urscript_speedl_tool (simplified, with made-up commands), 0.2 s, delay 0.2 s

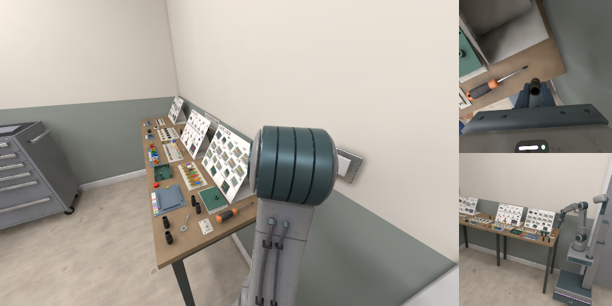R 146 496 508, -2 99 14, 99 0 17, 22. Base. Head -28 29. Camera 589, 0 49 87, 100 0 0

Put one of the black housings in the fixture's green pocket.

speedl(in_tool([-0.033, -0.155, -0.128, 0.00, 0.01, -0.10]), a=5)
rq_move(255)
set_base([0.000, 0.000, 0.00])
set_head([0.00, 0.00])
